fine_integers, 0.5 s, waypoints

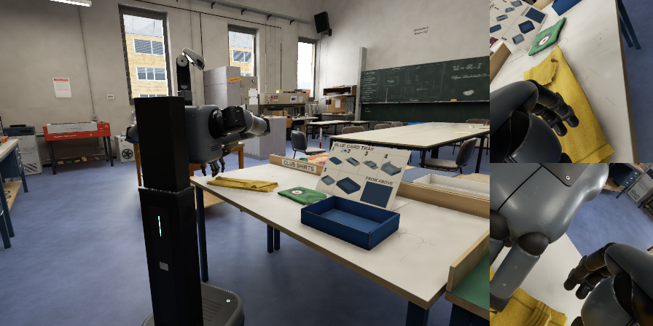R 536 158 866, -2 -2 -100, -1 100 -2, 47, tips 17 15 123, 26 78 125, 6 78 124, -15 78 121. L 430 157 865, 0 -4 -100, -3 100 -4, 47, tips 17 -15 123, 26 -78 125, 6 -78 125, -15 -79 121. Base. Camera -909 -772 1292, 87 44 -22, 45 -89 -2
53619,15827,86580,75,-31204,297,4723,1669,1474,12313,2641,7845,12492,560,7848,12444,-1541,7847,12110,42990,15734,86533,-521,31374,-573,4703,1664,-1493,12334,2641,-7844,12484,560,-7850,12466,-1544,-7879,12079,0,0,0

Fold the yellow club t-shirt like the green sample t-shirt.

53674,16537,82509,210,-31231,429,4796,1660,1476,12315,2641,7874,12429,560,7857,12413,-1510,7873,12168,42978,15825,82354,-526,31375,-951,4751,1656,-1492,12329,2649,-7916,12445,560,-7936,12481,-1579,-7880,12076,-3,0,1
